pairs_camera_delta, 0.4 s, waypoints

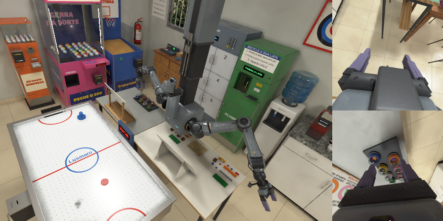R -305 -271 2307, 4 94 34, 87 -20 45, 68. L 667 597 1213, 38 92 4, -73 33 -60, 94. Base. Camera 1322, 13 -79 -60

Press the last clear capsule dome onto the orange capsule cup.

R: position x=+7 y=-44 z=-33 rotation rx=+4.8 ry=-1.3 rz=+2.7 | L: position x=+0 y=+0 z=+0 rotation rx=-0.1 ry=+0.4 rz=+0.2 | base forward=+0 left=+0 turn_left=+0.0
